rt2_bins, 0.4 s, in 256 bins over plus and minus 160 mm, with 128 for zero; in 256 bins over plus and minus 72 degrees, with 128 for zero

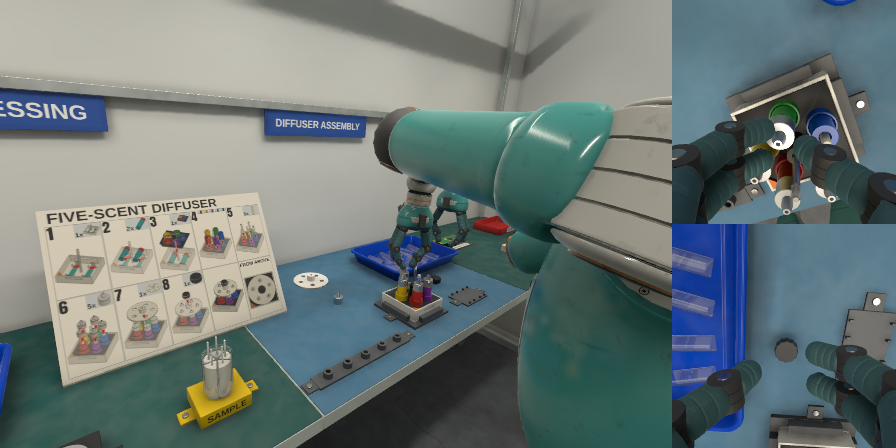R 504 -321 131, 0 1 -100, -99 -13 0, 29, tips 0 -24 146, 12 22 147, -12 22 147. L 479 -115 117, 3 6 -100, -45 -89 -7, 12, tips 0 15 146, 12 -14 147, -12 -15 147. Base. Camera 2 522 436, 74 -61 -28, -63 -78 5

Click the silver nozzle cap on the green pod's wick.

0 128 128 128 128 128 128 196 128 128 128 128 128 128 128 128 128 128 128 123 128 128 128 246 128 127 128 128 129 128 128 129 127 128 128 128
